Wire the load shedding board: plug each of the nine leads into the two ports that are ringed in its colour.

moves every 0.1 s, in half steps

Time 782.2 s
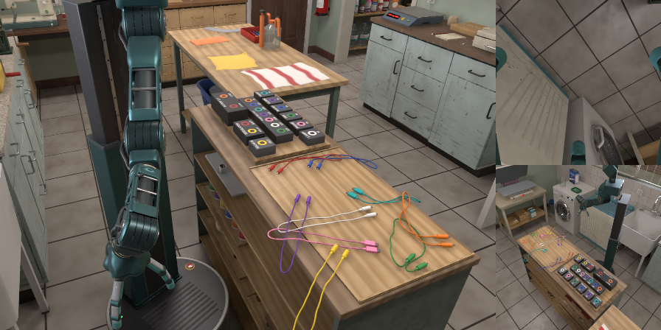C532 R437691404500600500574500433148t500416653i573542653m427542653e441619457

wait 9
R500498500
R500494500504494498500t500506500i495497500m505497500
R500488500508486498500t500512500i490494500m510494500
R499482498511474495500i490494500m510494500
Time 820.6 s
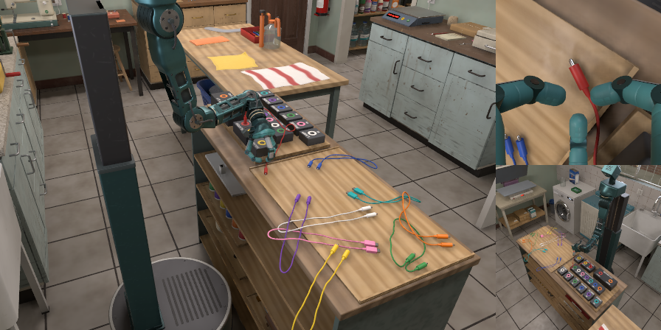C532 R519700559518589458465546582028t500478636i519511636m481511636e452653556

R504534489
R501524498
R499516502
hold
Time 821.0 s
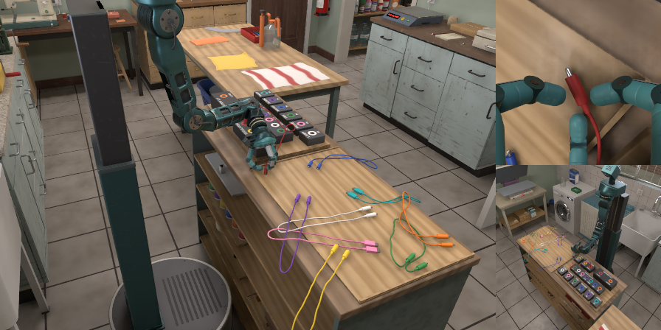C532 R520706557518589458465546582028t500478636i519511636m481511636e452653556

hold
Ri501501501
Rt500503500i499499501m502499500
Rt500505500i497498501m504498500
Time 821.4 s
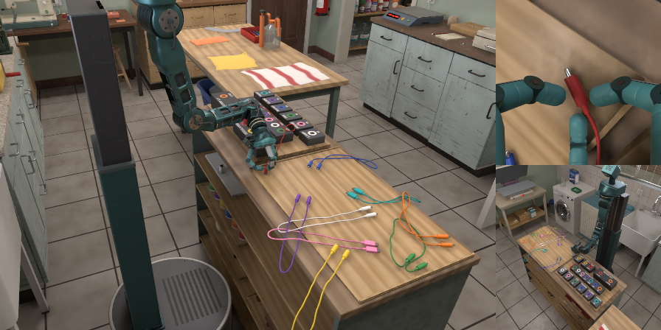C532 R520706557518589458464545582027t500478636i518511636m481511636e452653556

Ri496498500
Rt500504500i496498500m504498500
Rt500504500i496497500m504498500
Rt500499500i496498500m504498500
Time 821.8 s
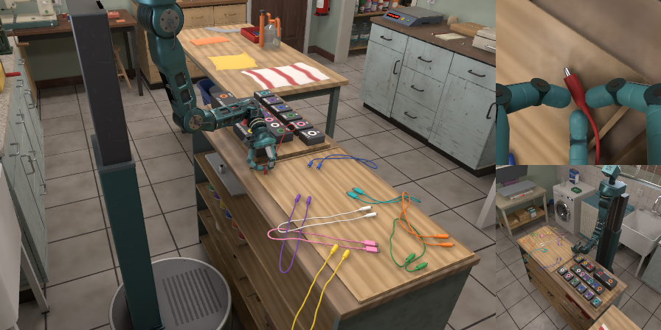C532 R520706558518589458465545582017t500483636i514508637m486508636e452653556

Ri499500500m504498500
Rm504497500
Rt500502499i497498498m502499498
Rt500505498i494497496m504498496
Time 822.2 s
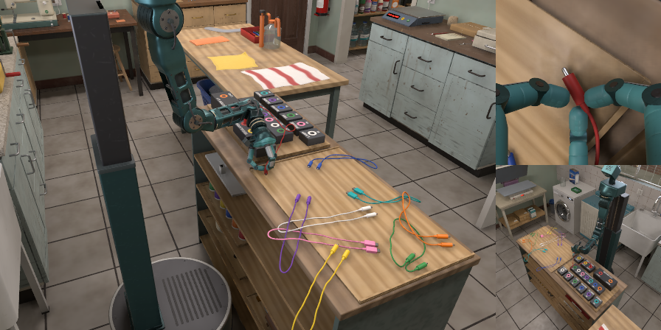C532 R520706558518589458465546582014t500482636i513508637m489506637e452653556

Rt500505498i494496496
Rt500503499i496498497m502499498
hold
R502498501
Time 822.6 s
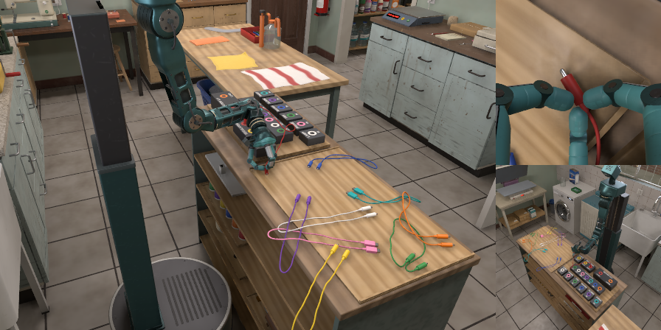C532 R520706558518589458465546582011t500486634i512507636m489506635e452653556

R502494501i496498498
R500488500
R500484500m502499499
R500480500t500500501m501499500
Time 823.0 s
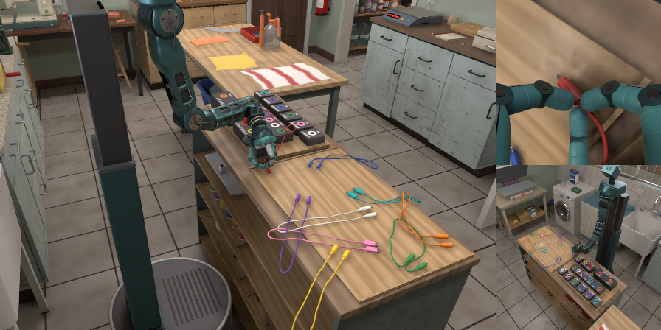C532 R520704558518589458465546582008t500486634i510506635m490506635e452653556

R500474500i498499499
R498468499t500501500m502499499
R500466500i497498498m503498498
R501478498t500503499i496498498m504498498
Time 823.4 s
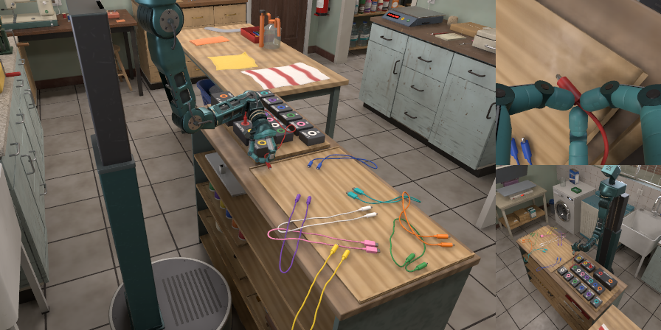C532 R520697558518589458465545582008t500487635i510506635m490506635e451653556

Rt500501500i497498499m502499499
R500500500i498499500m501499500
Ri498499499m502499499
Ri497498498
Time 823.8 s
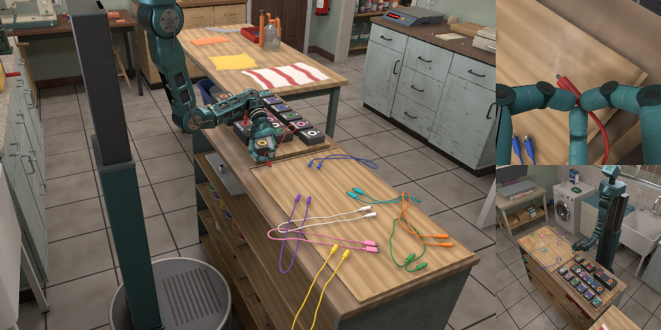C532 R520697558518589458465546582007t500488635i510506636m490506636e451653556

Ri498499499
R500486504503500493500t500502499i496497497m504497497
R503464510509500482500t500504498i493496495m507496495
R504452519518502470500
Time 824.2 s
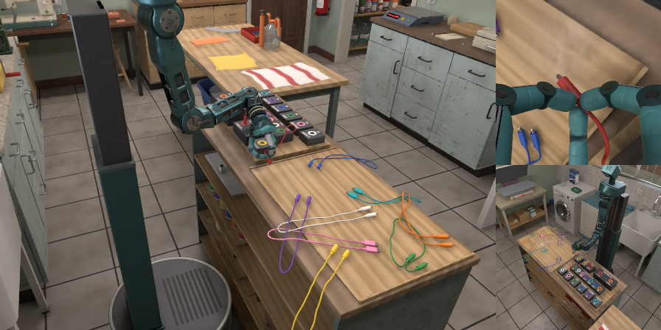C532 R521693559524589461467545583006t500489634i509505636m490506636e450653555

R505448526528504460500t500504498i491495494m509495494
R507450531536508456500t500505498i489494492m511494492
R509454531540512458500i488493491m512493491
R510458534541514460500t500503499
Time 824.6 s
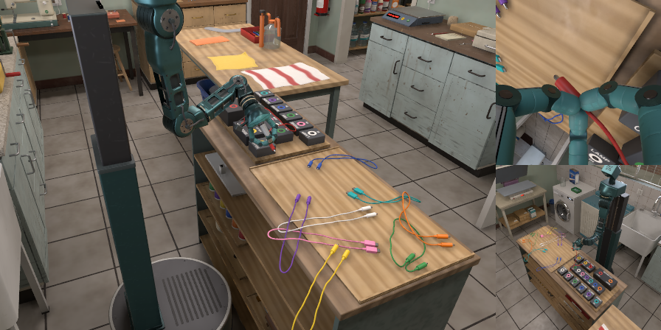C532 R523682566550585481485530594002t500493632i509505636m491505636e444654551

R512458535544514463500t500503499
R510460534545516466500
R510460536547516467500t500503498i487493490
R508460540549516467500m513493490
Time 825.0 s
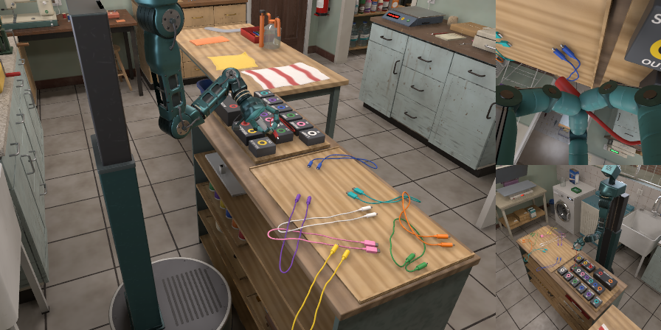C532 R526672574570571501501498600001t500494632i509505636m491505636e441654548

R506460545549518472500
R501462552551518474500
R499466558554516478500t500504498
R494470564554516482500
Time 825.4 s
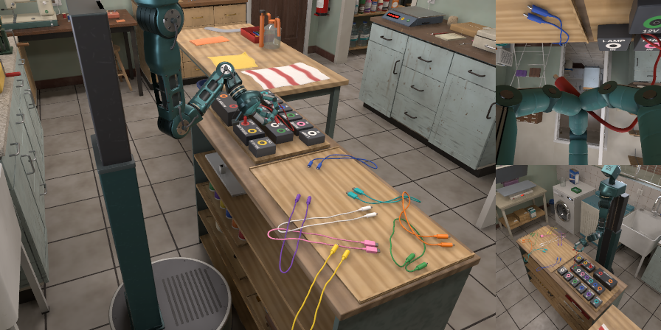C532 R527664586584552515510459591001t500494632i509505636m491505636e441654548

R489470573554518487500
R482474581556518489500
R477480588556518494500i486492489m514492489
R470486594555522497500t500505496i484491487m515491487
